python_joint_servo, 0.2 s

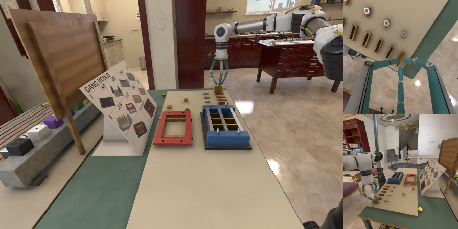R joints 67 121 -73 80 -74 83 -117, 212 -753 69, 0 0 -100, -21 -98 0, 20, tips 0 -16 200, 14 8 199, -14 8 199. Torso joints 256. Base. Camera 605 230 417, -8 -88 -47, -99 12 -6
arm.servo_j([1.168, 2.104, -1.271, 1.395, -1.292, 1.457, -2.045])
arm.gripper.move(0.020)
arm.move_thumb(0.000, -0.016, 0.200)
arm.move_index(0.014, 0.008, 0.199)
arm.move_middle(-0.014, 0.008, 0.199)
torso.move(0.256)
base.move(0.000, 0.000, 0.000)

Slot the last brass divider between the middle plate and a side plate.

arm.servo_j([1.172, 2.092, -1.305, 1.400, -1.293, 1.423, -2.039])
arm.move_index(0.015, 0.008, 0.200)
arm.move_middle(-0.014, 0.008, 0.200)
